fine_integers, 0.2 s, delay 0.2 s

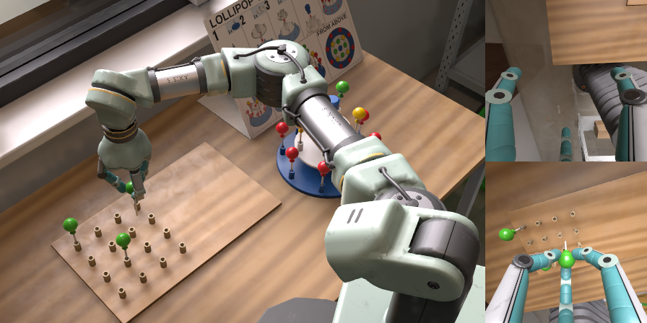R 542 -359 913, 0 0 -100, -96 -29 0, 20, tips 0 -17 146, 16 9 146, -16 9 146. L 415 181 1103, 0 0 -100, 0 -100 0, 142, tips 0 82 147, 71 -41 147, -71 -41 147. Base. Camera 87 348 1887, 21 -64 -74, -95 -31 0
54235,-35894,91344,25212,-18732,26,1975,0,-1724,14578,1627,901,14575,-1553,867,14613,41471,18096,110270,-31412,-6,38,14210,0,8201,14656,7110,-4104,14653,-7109,-4104,14653,0,0,0

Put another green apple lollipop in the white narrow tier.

47566,-41574,95709,22412,-21967,14,522,0,-1073,14322,731,451,14135,-590,335,14155,41417,18016,110304,-31417,-7,32,14210,0,8202,14656,7110,-4105,14653,-7109,-4104,14653,1,2,0
